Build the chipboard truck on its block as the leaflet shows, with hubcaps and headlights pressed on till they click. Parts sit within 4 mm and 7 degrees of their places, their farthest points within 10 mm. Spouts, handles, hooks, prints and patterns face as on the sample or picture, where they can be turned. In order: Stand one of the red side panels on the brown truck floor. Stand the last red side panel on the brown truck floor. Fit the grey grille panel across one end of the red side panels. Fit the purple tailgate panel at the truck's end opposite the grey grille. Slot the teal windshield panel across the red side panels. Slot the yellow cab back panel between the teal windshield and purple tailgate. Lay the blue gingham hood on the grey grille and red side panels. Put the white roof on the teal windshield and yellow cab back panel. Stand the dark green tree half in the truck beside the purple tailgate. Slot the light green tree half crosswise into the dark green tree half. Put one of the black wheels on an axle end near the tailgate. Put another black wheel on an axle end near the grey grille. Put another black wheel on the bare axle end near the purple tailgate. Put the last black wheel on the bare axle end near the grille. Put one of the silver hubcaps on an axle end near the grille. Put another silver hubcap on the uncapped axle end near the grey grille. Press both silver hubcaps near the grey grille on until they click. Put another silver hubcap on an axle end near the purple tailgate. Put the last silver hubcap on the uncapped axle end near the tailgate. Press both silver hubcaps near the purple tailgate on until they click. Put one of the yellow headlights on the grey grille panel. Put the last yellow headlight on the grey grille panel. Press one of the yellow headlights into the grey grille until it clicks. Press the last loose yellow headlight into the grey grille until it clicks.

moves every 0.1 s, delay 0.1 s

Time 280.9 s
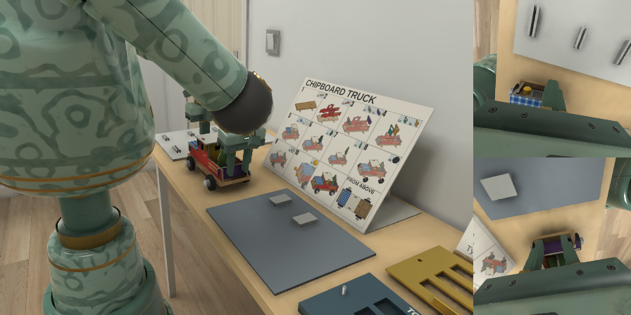C523 R500598455489597520411500454034e500533374 L474599511497600505586500550000e413517532

R510469482 L490469517
R511465480500500501516 L488465519500500500540
R510469481 L489469517500500500528
R507477485500500500503 L492476513500500500524
R505485491 L495485509
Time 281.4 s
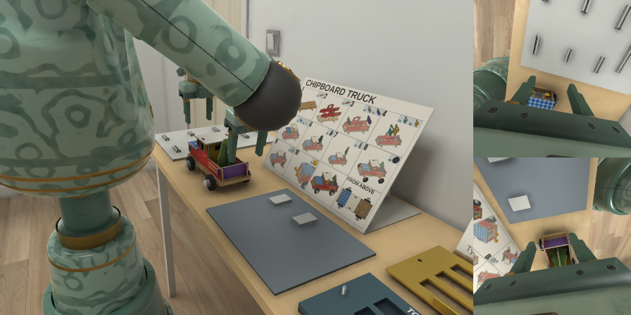C523 R505582446489597520411500454070e508528363 L469583520498600506586499550070e406504538

R503492496 L497492505
R501496499
hold
hold
R500500499
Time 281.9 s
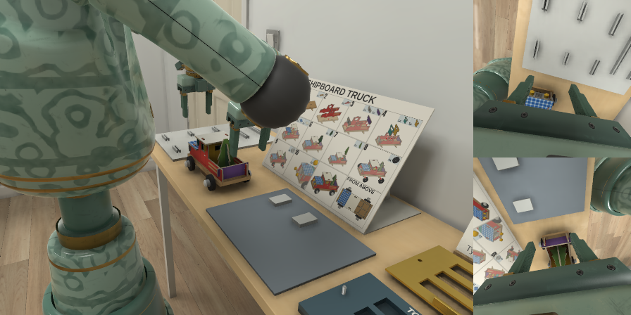C523 R506579444490597520411500454070e510526361 L468580522497600506586499550070e404500539

hold
hold
hold
hold
hold
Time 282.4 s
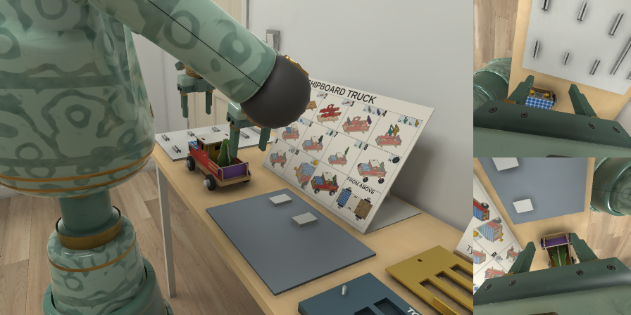C523 R506579444490597520411500454070e510526361 L468580522497600506586499550070e404500539

hold
hold
hold
hold
hold
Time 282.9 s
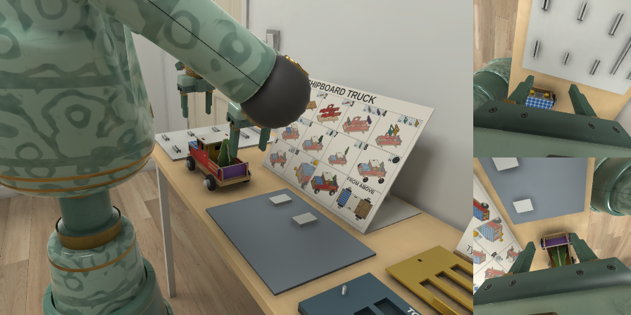C523 R506579444490597520411500454070e510526360 L468580522497600506586499550070e404500539

done
